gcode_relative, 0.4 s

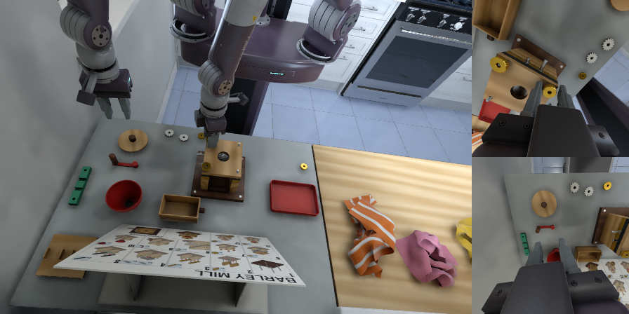R 319 -344 221, 0 0 -100, -17 98 0, 34. L 304 -100 143, 0 0 -100, -93 -36 0, 33. Base. Camera 747 -86 716, -56 10 -83, -5 99 15

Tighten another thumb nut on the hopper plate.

T2 G91 G1 X0.0 Y0.7 Z0.1 A0.2 B-0.1 C45.0 S33.3
